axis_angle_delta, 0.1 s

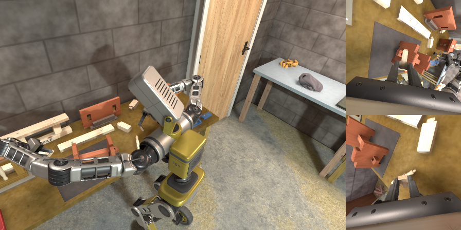R 357 -125 124, 9 59 -81, 49 -73 -47, 23. L 483 407 198, 0 -65 -76, -16 -75 64, 23. Base. Camera -378 658 1084, 41 -65 -63, -80 -59 8

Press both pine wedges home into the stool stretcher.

right position: 1.0 3.4 1.1; rotation: 0.33 -0.90 0.30 9.5; gripper: 0.0
left position: -0.2 -1.4 0.3; rotation: 0.00 0.81 0.58 9.5; gripper: 0.0
base: 0.0 0.0 0.0
